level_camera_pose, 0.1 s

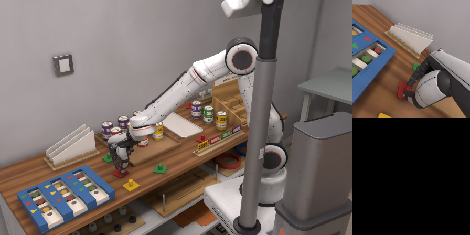R -235 785 1153, -5 100 5, -66 -7 75, 3, tips 21 47 177, 23 81 178, 9 62 100, -14 57 89, -30 56 80. Base. Camera 820, 0 44 90, 100 0 0
R441696538495600505434493575003t500500500i500500500m500500500r500500500l500500500 B500500500

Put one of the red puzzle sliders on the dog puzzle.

R441695538495600505434493575000t501510497i502490497m500500496r500501496l501501497
